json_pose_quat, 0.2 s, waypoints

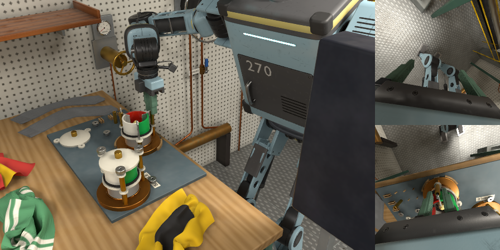R 341 -312 931, 0 0 -100, 13 99 0, 23. L 153 221 708, 8 -29 -95, 37 -88 30, 110. Base. Camera 976 542 1487, -59 -63 -51, -72 69 -3
{"right": {"position": [0.341, -0.312, 0.931], "rotation": [0.001, -0.064, -0.998, 0.000], "gripper": 0.023}, "left": {"position": [0.153, 0.221, 0.708], "rotation": [0.153, 0.969, 0.194, 0.012], "gripper": 0.110}, "base": [0.000, 0.000, 0.000]}

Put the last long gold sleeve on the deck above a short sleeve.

{"right": {"position": [0.342, -0.319, 0.969], "rotation": [0.001, -0.099, -0.995, 0.000]}}
